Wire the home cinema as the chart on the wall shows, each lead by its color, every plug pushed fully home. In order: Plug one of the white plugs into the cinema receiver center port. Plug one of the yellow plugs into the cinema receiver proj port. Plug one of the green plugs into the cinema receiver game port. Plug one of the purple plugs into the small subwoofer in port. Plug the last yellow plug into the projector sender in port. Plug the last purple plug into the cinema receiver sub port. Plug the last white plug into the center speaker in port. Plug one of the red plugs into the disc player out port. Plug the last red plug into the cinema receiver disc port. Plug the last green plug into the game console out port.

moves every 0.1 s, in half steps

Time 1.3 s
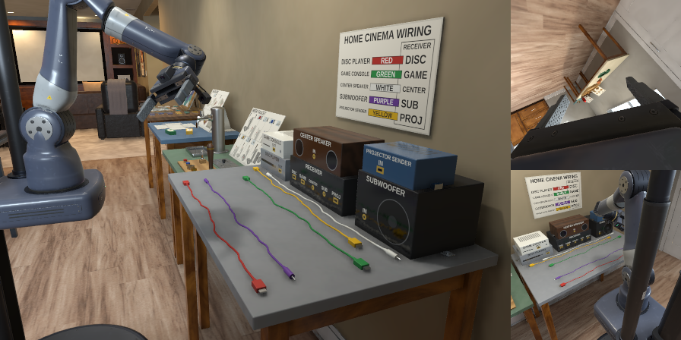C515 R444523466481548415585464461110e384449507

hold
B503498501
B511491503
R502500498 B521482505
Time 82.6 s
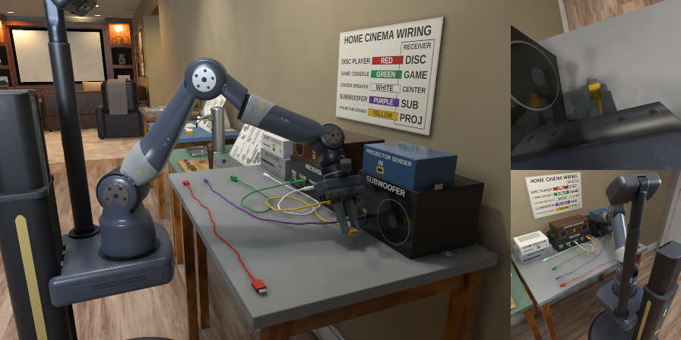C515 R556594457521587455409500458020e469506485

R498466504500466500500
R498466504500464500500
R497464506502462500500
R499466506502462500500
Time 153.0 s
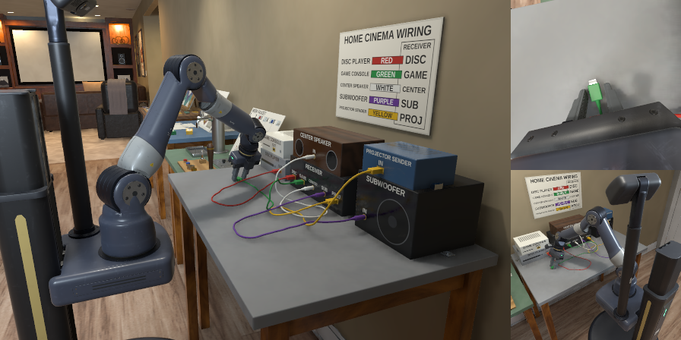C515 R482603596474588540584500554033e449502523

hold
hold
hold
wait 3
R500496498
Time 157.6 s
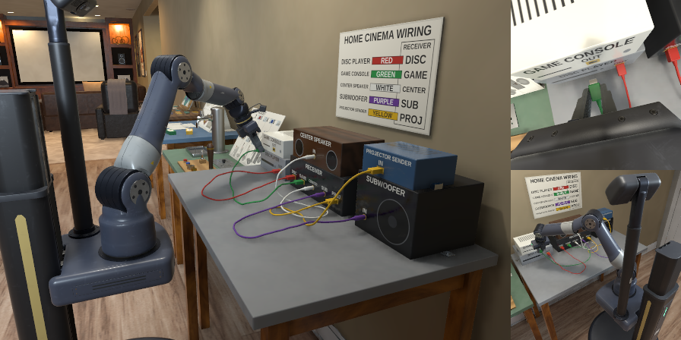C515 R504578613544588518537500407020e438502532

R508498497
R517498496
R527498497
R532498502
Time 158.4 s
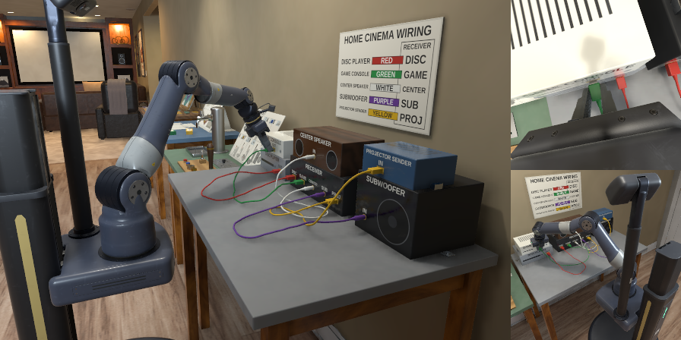C515 R513579614544588517536499407020e442506534

R521496507
R521498507
hold
hold
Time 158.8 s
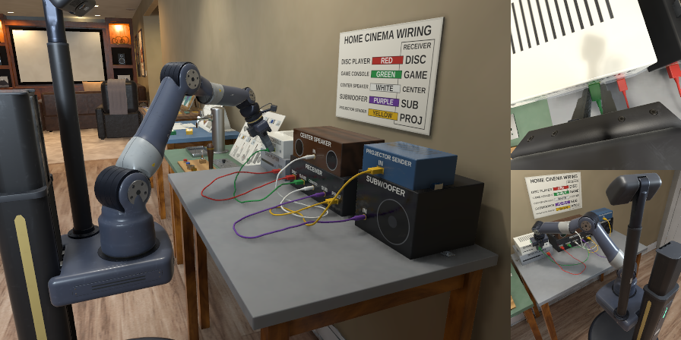C515 R514579614544588517536500407020e444507535

R514498504503498494500
hold
hold
hold
R504496498
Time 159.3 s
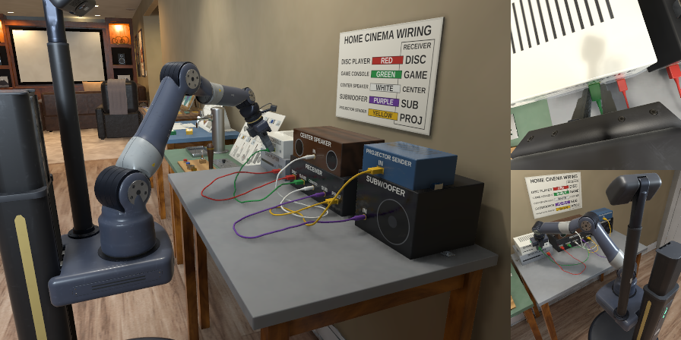C515 R514579614545588517536500407020e444507535

R496498496
R495496495
hold
R496496496
hold
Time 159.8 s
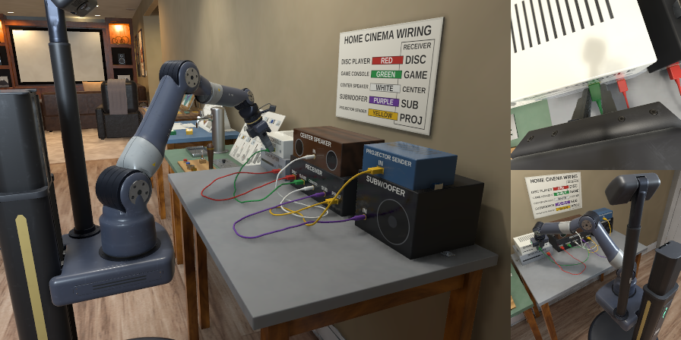C515 R514579614546587518537500407020e443505534

R496496496500500500513
hold
hold
hold
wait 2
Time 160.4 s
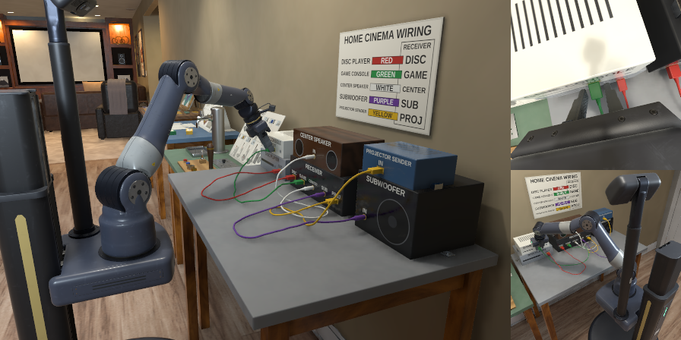C515 R513578614546587518537500407033e442505534

R495494495
R491486493
R485474488
R480464480
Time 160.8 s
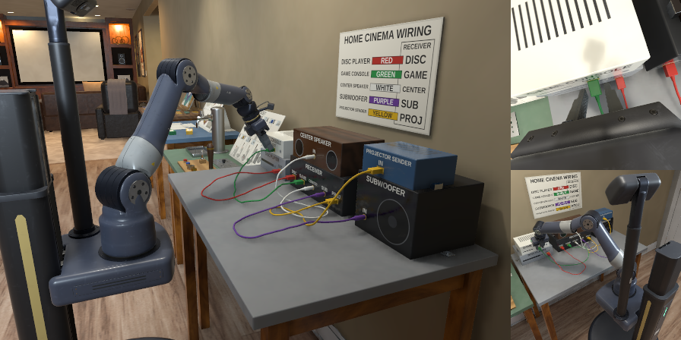C515 R512576613546587518537500407033e441504532

R478454465
R476448451
R476442433
R479442421
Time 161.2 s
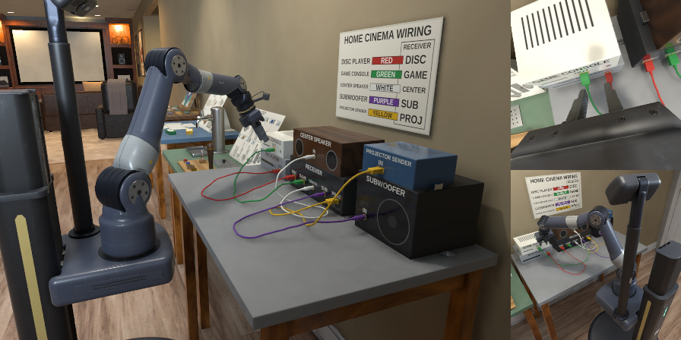C515 R507565603546587518537500407033e435496522

R482444413
R482448411500502500504
R482456409
R483460405500500500509
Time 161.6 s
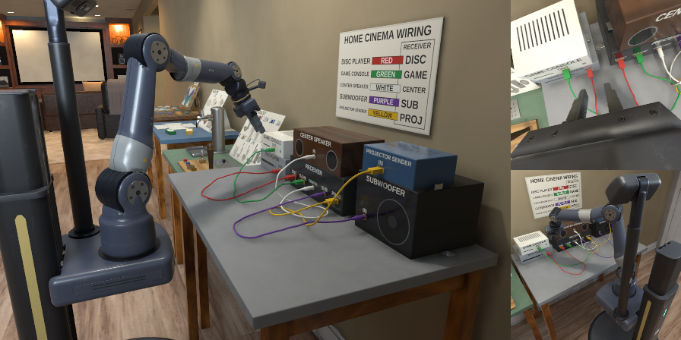C515 R504555587546587518536500407033e426488506

R481466403
R481474401498500500516
R480478397
R482480399500500500514
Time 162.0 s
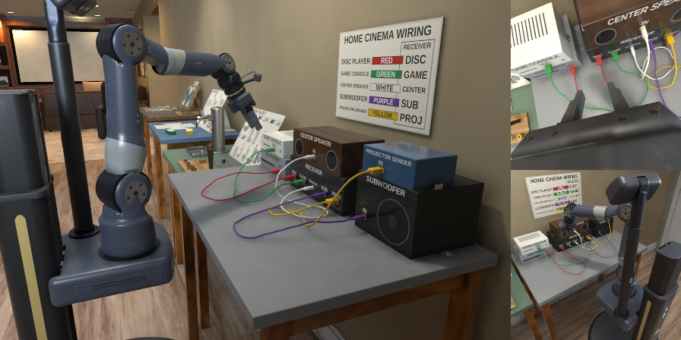C515 R499548563547586519537500407049e415485490

R483482403
R483484405500502500504
R485486422
R487488436
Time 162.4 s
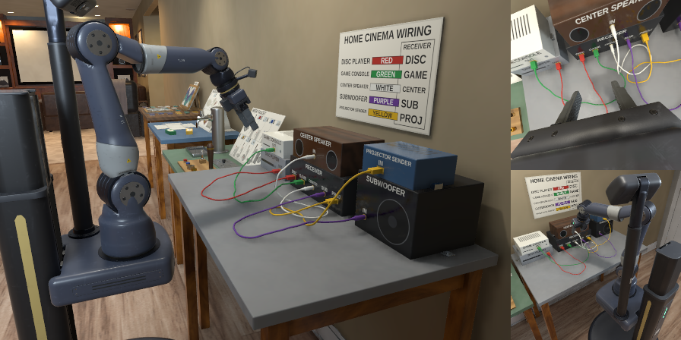C515 R496544543547586519537501407059e403485479

R491492455498500502500
R495496473
R500498486
hold
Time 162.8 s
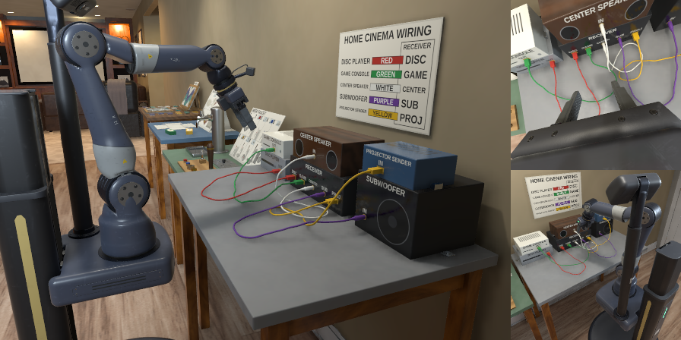C515 R494543536546587519537500407059e398486477

hold
hold
R500500500
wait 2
R502500500
hold
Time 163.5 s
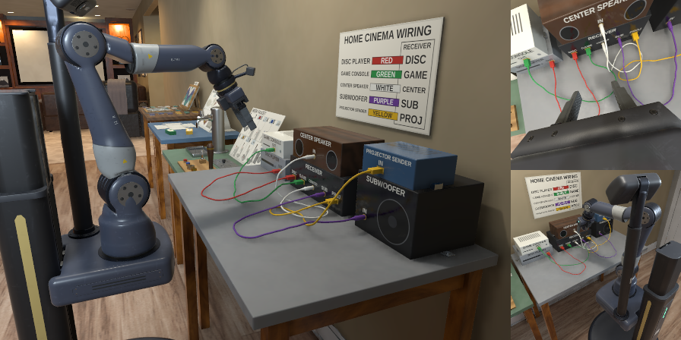C515 R495543537546587518537500407059e398486477

hold
hold
hold
hold
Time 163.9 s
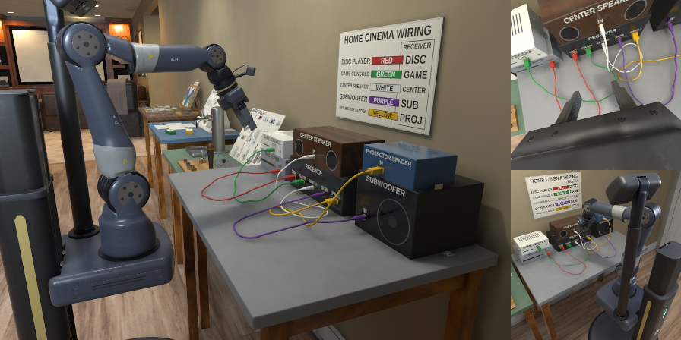C515 R495543537546587518537500407059e399486477

hold
hold
hold
hold
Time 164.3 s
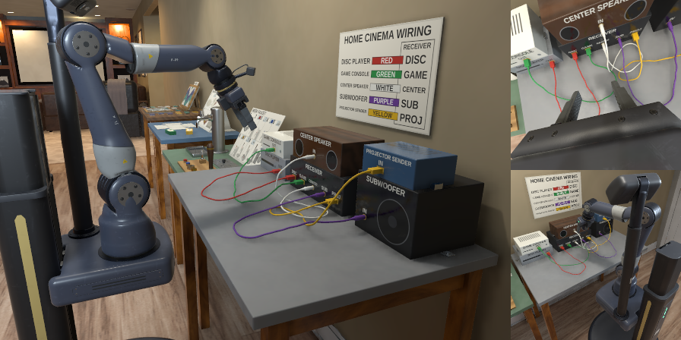C515 R495543537546587518537500407059e399486477

done
